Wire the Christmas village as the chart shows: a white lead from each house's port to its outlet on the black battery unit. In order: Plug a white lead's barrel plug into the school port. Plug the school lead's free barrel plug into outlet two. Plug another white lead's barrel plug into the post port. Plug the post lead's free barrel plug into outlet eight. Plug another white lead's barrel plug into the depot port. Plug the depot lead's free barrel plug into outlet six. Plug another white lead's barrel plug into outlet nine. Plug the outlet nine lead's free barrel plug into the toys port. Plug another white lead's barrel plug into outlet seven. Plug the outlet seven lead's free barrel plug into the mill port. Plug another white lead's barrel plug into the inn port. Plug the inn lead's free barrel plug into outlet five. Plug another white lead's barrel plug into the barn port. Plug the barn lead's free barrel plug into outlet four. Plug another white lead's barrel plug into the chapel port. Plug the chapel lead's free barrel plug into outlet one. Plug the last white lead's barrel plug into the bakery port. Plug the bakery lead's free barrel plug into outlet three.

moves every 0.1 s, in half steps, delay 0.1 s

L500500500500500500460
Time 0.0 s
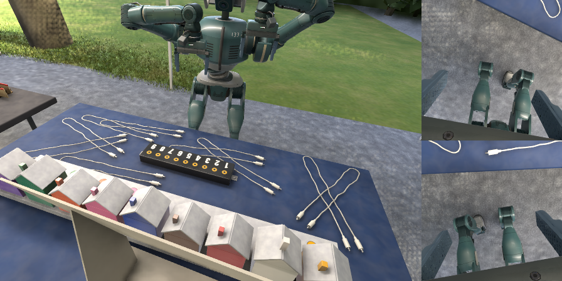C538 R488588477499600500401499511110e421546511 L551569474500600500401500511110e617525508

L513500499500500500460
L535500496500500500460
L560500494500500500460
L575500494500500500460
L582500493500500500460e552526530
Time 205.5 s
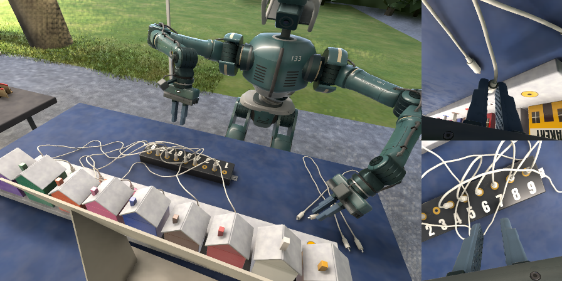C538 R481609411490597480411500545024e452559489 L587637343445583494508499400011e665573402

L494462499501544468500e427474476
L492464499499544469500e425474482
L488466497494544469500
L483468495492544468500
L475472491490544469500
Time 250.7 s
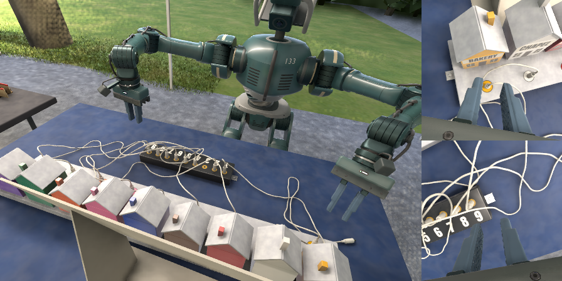C538 R444609410499600500411499545024e442562485 L584611325465587465430500571024e659567394

L537508514531530465500
L537514514527530464500
L534520513525530463500
L531526509521530461500
L527530508520530459500
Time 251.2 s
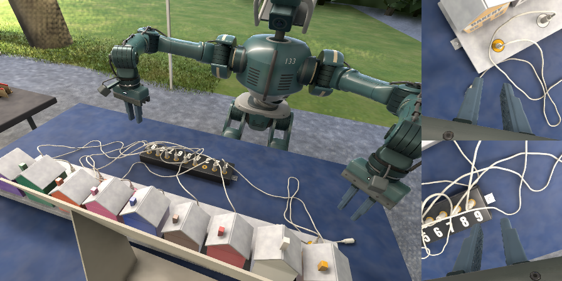C538 R444609410499600500411499545024e442562485 L594615329492600496453500588024e645565390

L525534507519530458500
L520536504515530456500
L516538503513530456500
L513540501511530457500
L511540500507530455500e434518501
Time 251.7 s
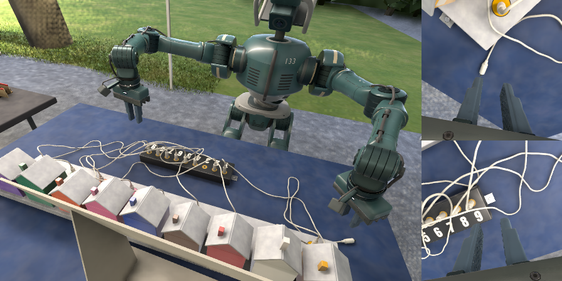C538 R444609410499600500411499545024e442562485 L599625330532595507480500598024e626569387

L511540500504530456500e438518501
L507536499503528460500
L507532499502522466500
L506530501501514478500
L506530501500506491500
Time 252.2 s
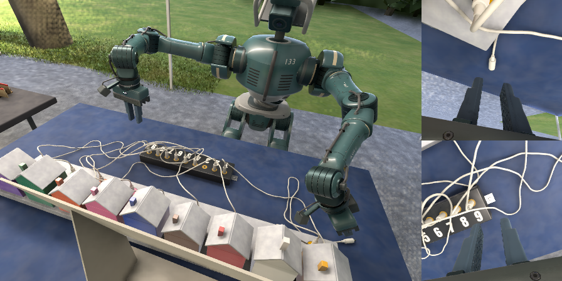C538 R444609410499600500411499545024e442562485 L601634330562579499503499600024e613575388

L503518499499502497500
hold
L500500500
hold
L503502499500500500503
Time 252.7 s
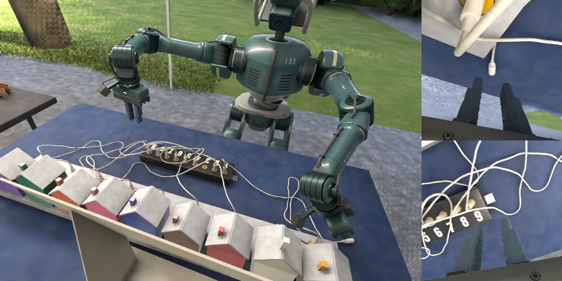C538 R444609410499600500411499545024e442562485 L602637330563578498504500600024e613576388

L511506500
L522512499
L532520497500502500500
L536526498
L531528499500502500500
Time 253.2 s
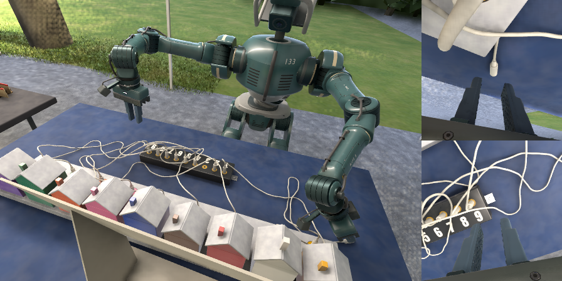C538 R444609410499600500411499545024e442562485 L608641329563578497505500600027e619577387

L522528499
L511526500
L504524500
L500518500
L498514499
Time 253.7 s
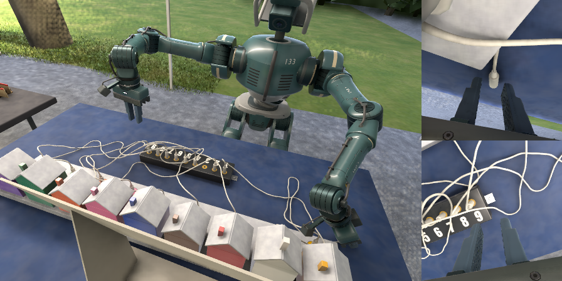C538 R444609410499600500411499545024e442562485 L611647329563578497505500600027e621580387

L500512500
L500508500
hold
hold
L501500498500500500473
hold
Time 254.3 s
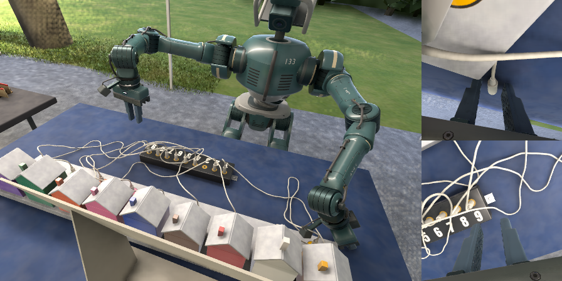C538 R444609410499600500411499545024e442562485 L611649329563578497505500600027e620581387

L503498499
hold
hold
L500498500
L500486500
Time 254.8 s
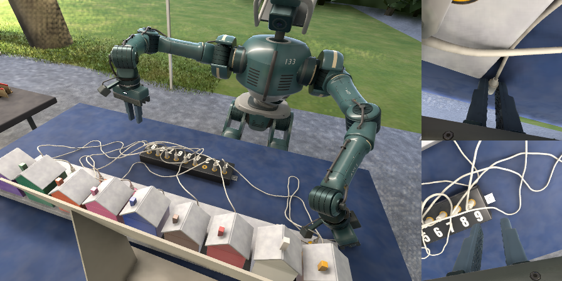C538 R444609410499600500411499545024e442562485 L611649329563578497505500600011e620581387

L500470500499500502500
L500452500500494509500
Re500498500 L500436500502488516500e524454500
L499416502500482524500
L497402503499480528500
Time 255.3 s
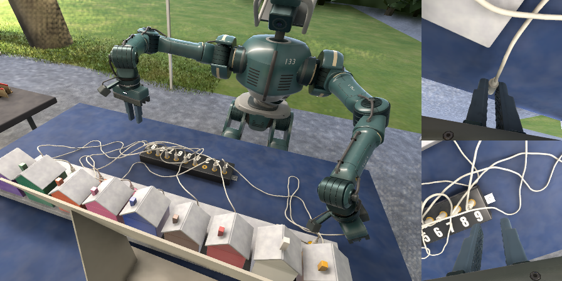C538 R444609410499600500411499545024e442562485 L611636329556583500500500600011e626571387

L490394507498478530500
L476402515498478530500
L447424531495476531500e525458509
L418450547495476531500e520470509
L403476556493476532500e522484505
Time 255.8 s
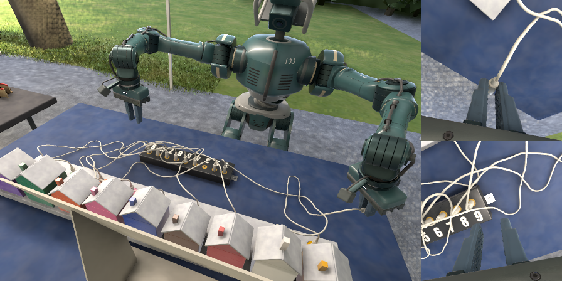C538 R444609410499600501411499545024e442562485 L603612334530595506478501598011e635560389

L398494558493476532500e521498503
L398502558491476531500e517504501
L398504558488476532500e517504501
L397502559488476532500e512498503
L398502558487476529500
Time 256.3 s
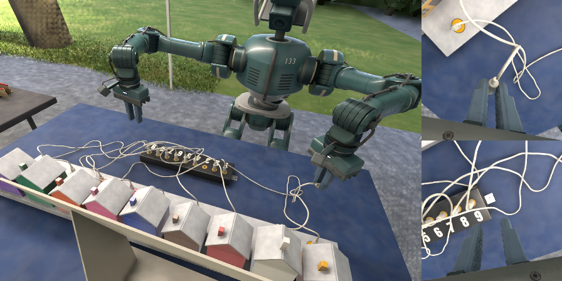C538 R444609410499600500411499545024e442562485 L576610350501600500457501590011e639559390

L398502558485476528500
L398502558483478528500
L401502557482478527500
L401502557482478527500e466490498
L403502556481478524500
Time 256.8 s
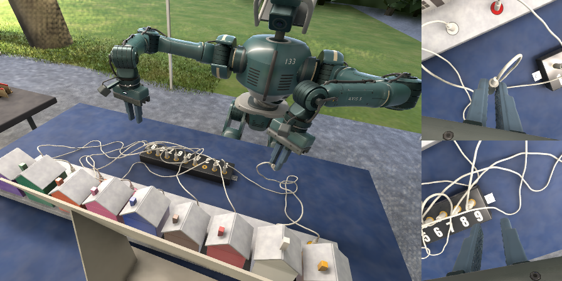C538 R444609410499600500411499545024e442562485 L549610365478596482438501579011e634558389

L403500556479476523500
L404500554479478523500
L406500554480478522500
L406502554478478521500e403486516
L409508552476478520500e393492525
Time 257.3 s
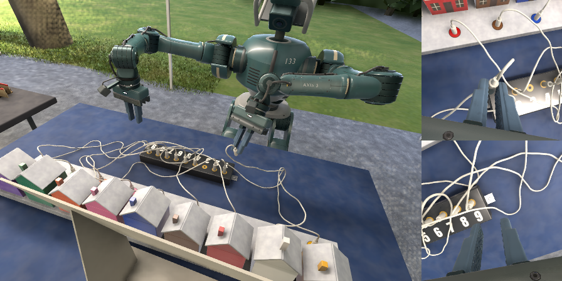C538 R444609410499600501411499545024e442562485 L523610380465584458423500564011e613555391

L418530547475478517500e393508529
L432554540476478515500
L459568523478480514500
L482574512482484512500
L495562502488490508500
